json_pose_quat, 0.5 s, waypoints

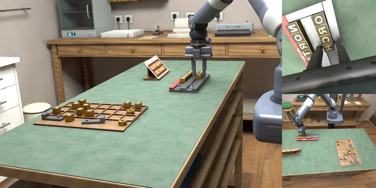R 489 -385 900, -1 0 -100, -100 -9 1, 33. Base. Camera 13 1096 1243, 45 -86 -26, -89 -45 -6
{"arm": {"position": [0.489, -0.385, 0.900], "rotation": [0.002, 0.737, -0.676, -0.002], "gripper": 0.033}, "base": [0.000, 0.000, 0.000]}

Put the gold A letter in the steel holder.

{"arm": {"position": [0.499, -0.355, 0.928], "rotation": [0.001, 0.733, -0.680, -0.003], "gripper": 0.035}}
